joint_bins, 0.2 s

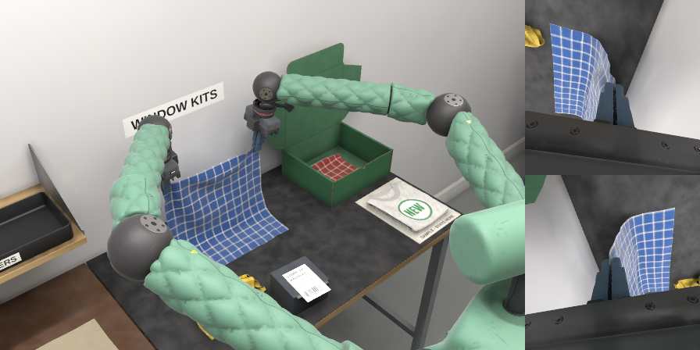R joints 104 30 -97 73 101 -83 -48, 980 -146 240, 14 11 -98, -99 0 -14, 2. L joints 119 27 -123 73 120 -70 -53, 978 178 239, 14 -11 -98, 99 3 14, 2. Torso joints 552. Base. Camera -197 761 1223, 63 -50 -59, -63 -78 -2

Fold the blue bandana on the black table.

123 123 127 118 126 132 123 5 122 123 126 118 130 131 122 0 128 128 128 128
